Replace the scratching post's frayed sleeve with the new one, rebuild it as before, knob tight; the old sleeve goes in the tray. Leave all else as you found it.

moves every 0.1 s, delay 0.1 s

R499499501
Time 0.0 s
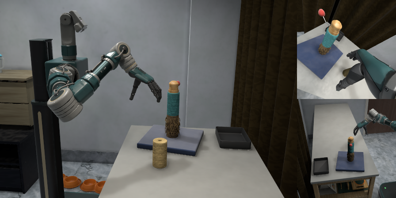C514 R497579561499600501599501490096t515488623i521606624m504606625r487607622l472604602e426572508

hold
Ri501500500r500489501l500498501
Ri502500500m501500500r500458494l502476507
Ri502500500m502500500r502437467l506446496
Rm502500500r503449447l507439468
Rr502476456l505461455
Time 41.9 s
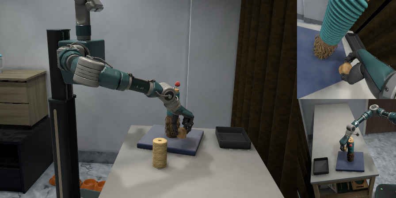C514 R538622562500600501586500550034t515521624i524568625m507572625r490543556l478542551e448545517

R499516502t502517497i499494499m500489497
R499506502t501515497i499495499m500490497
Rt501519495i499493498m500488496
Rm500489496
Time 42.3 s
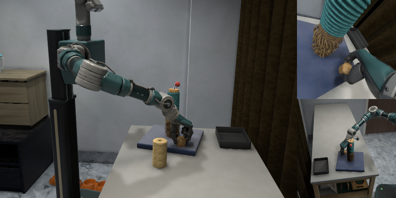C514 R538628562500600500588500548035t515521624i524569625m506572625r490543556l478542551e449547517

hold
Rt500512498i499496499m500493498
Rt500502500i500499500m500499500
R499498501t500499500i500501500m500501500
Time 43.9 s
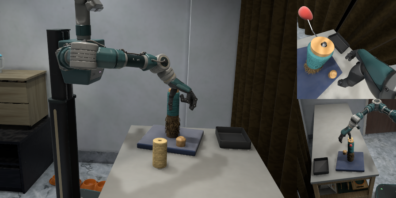C514 R537587565500600500599500512078t515500624i523593625m506593626r490540564l478540558e444527516

R488455543500523500500l500500501
R488462544500521501500
R489471540500518501500
R491480530500513501500e517479521
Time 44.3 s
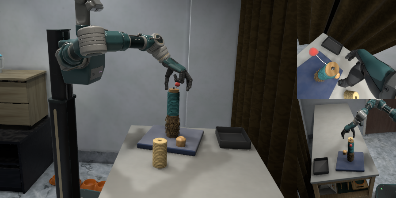C514 R532568582500600500597500477078t515500624i524593626m506593626r490540566l478540559e454513526

R494490517500507500500l501499501
hold
R499500501
hold
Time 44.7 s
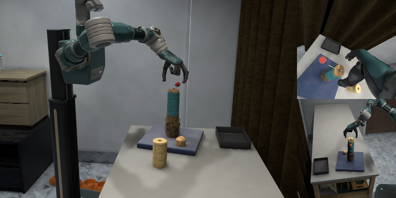C514 R530564587500600500595499468078t515500624i524593626m506593626r490540566l479539560e456509529

Rt500501500i500499500m500499500
R499506503t500507500i500493500m500493500
R498513503t500512500i500489500m500488500
R498519502t500512500i500489500m500488500
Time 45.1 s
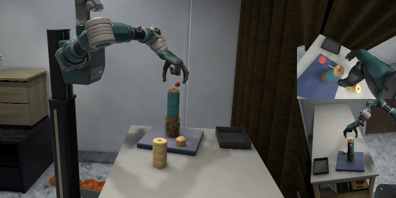C514 R530565588500600500595500468075t515502624i523591626m506592626r490540566l479539560e456510529

R499518501t500511500i500489500m500488500
R499518501t500510500i500489500m500493500
R499516502t500508500i500495500m500494500
R499511502t500502500i500496500m500496500
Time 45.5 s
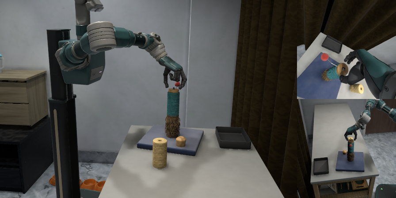C514 R530573588500600500595500468043t515517625i524575626m506576626r490540566l479539560e458514528

Rt500502499i500497499m500497499
R499502501t500507499i500494499m500495499r500500499l500500499
Rt501510498i500494499m500495498r500500498l500501498
Rt501512498r500500497
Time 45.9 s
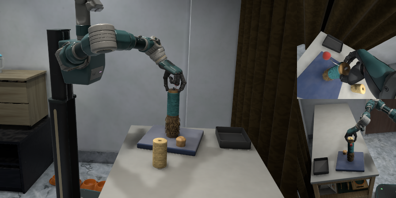C514 R530575588500600500595500468041t515517624i524573625m506574625r490540565l479539559e458515528

Rt501513498i499494499m500494498l500501498
Ri499493499m500493499r500500498l500500498
Rt501514498i499492499
Rt501515497m499492498r500501498
R499499501t501517497i499491498l500500499
Rt501518497m500491497
Rt501519496i498490498r500500499l500501499
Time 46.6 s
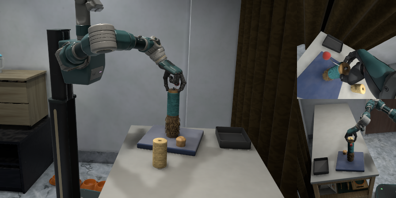C514 R530575588500600500595500468040t515518624i524573625m506574625r490541561l478540556e458515528

Rt501520496m500490497r500500499l501501498
Rt501521496i498489498r500501498
Rt501522495
R499496501t501523495i499488498m500489497r499501498l500500499
R499487501t501524494i499487497m500488496l500500499e496492500
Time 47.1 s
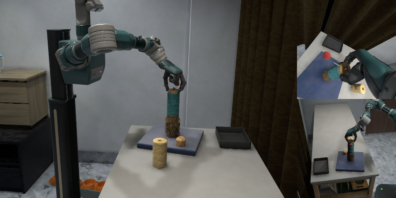C514 R530575588500600500595500468040t515518624i524573625m506574625r490542559l479541554e458515528

R499479501t501525494r499501498l500501498
R499476501t501523495i498488497m499489497r500501498
R499481501t502522495
R499489501t502521495i499490498m500490497l500500499
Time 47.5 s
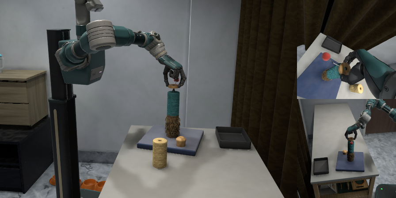C514 R530568588500600500595500468040t514518624i524572625m506574625r490543557l478542552e456511528

Rt502520496i499490498r500500499
Rm500491497
Rt502519496
R500500501t502518496i499491498m499491498
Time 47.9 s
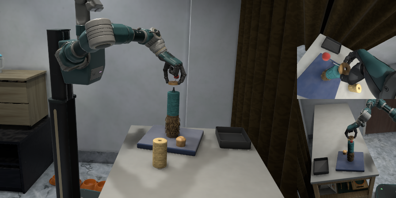C514 R530566588500600500595500468040t515518624i524572625m506574625r490543556l478542551e456510528

R508499492500503500500t502519496m500491498
R518498481500507500500t502520496i499490498
R529501469501511500500t502521496e503504500
R534506463501514499500
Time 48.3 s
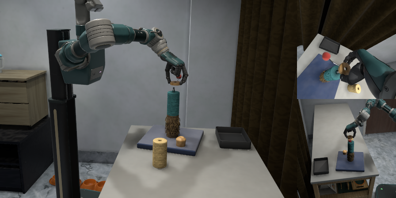C514 R535566583500600500593500463040t515518624i524572625m506574625r490543556l478542551e457511528

R536514462500516499500
R534522464500516499500t502519496i498490498
R531530467500516499500
R528537469500516498500e516519507
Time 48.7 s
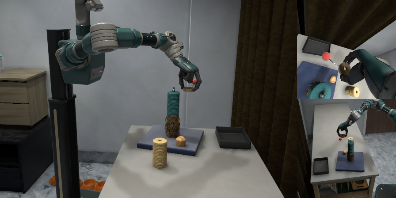C514 R547571569501600501584500446040t515518624i524572625m507574625r490543556l478542551e460515530

R524543474500516498500e518521509
R521546477500515498500e520524511
R518550481500515499500e520527512
R516551482500514499500e519528513
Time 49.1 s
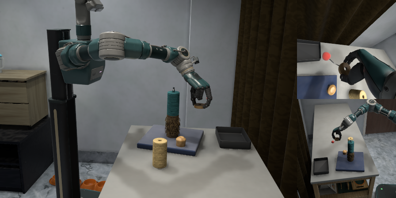C514 R559589556503600501569499427040t515518624i524572625m507574625r490543556l478542551e469526534

R515552485500513499500
R515552484499513498500
R515552485499513498500
R514552484499513499500
